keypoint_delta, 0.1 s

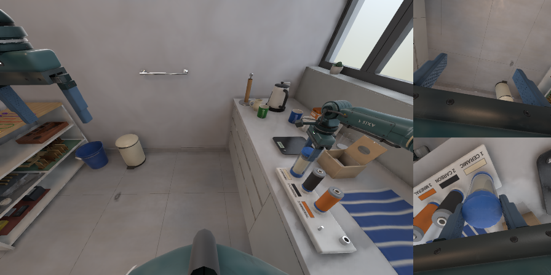R 444 425 429, 0 100 -1, 23 1 97, 56. L -321 147 260, 0 100 0, -100 0 -1, 110. Base. Camera 601, 0 62 79, 100 0 0

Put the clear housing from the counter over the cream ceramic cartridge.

R499501499475501527529499477 L500500500 B500500500
